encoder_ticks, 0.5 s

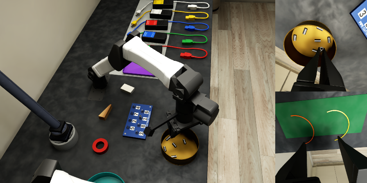R joints 1 24 76 80 90 -3, 395 -297 119, 0 1 -100, -6 100 1, 75. L joints 34 47 49 83 92 64, 412 24 72, 2 2 -100, -50 86 1, 8. Camera 422 -390 788, -17 63 -75, 98 16 -9
2055,2317,2916,2956,3067,2017,75,2432,2583,2609,2995,3093,2776,8

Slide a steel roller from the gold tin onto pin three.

2055,2317,2916,2956,3067,2017,75,2374,2492,2814,2972,2908,2724,0
